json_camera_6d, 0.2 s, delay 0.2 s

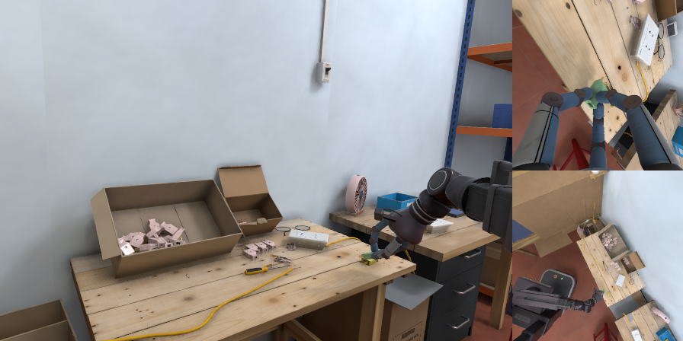R 311 207 853, -43 69 58, 43 -41 80, 10, tips 0 -17 145, 5 3 143, -14 10 146. Camera 392, 5 -99 -16
{"arm": {"position": [0.311, 0.207, 0.853], "rotation": [-0.794, -0.597, 0.116, 0.429, -0.414, 0.803], "gripper": 0.010, "thumb": [0.000, -0.017, 0.145], "index": [0.005, 0.003, 0.143], "middle": [-0.014, 0.010, 0.146]}}

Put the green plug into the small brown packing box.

{"arm": {"position": [0.274, 0.188, 0.872], "rotation": [-0.772, -0.633, 0.060, 0.436, -0.458, 0.775], "gripper": 0.000, "thumb": [0.000, -0.010, 0.143], "index": [0.005, 0.002, 0.143], "middle": [-0.006, -0.002, 0.140]}}
